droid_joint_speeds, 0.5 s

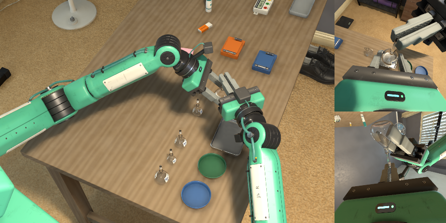R joints 49 37 -40 95 -78 29 139, 733 -109 296, 54 84 0, -84 54 0, 6. L joints 64 6 -46 73 67 -71 157, 736 -100 218, 25 -70 -67, -94 -34 0, 48. Torso joints 615. Camera 64 -451 1155, 46 38 -80, 59 -81 -5

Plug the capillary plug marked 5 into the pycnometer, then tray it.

[-0.02, 0.00, 0.00, 0.00, 0.01, 0.00, -0.02, 0.96, 0.00, 0.00, 0.00, 0.00, 0.00, 0.00, 0.00, 0.61, 0.000]
